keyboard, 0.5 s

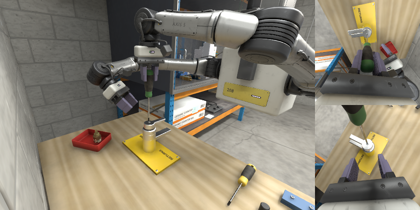R -107 218 559, 69 71 -14, -20 0 -98, 52. L -29 98 538, -2 100 1, -93 -1 -37, 28. Base. Camera 426, 1 36 93, 100 -2 0

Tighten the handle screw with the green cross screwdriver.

L> d3 w4 q60 x28
